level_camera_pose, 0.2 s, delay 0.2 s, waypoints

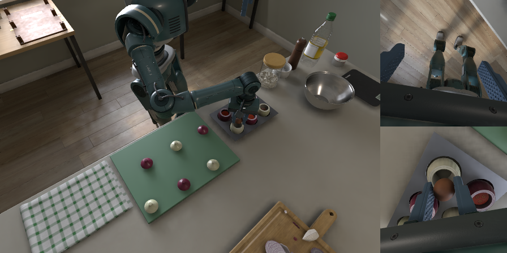R 199 760 591, -1 100 0, -98 -1 17, 30. L 251 518 1042, 0 100 0, -39 0 -92, 110. Base. Camera 1748, 0 81 59, 100 0 0
R550690398499600500402499517030 L563629510500600500461500408110 B500500500

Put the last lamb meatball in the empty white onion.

R550693398499600500401499516030
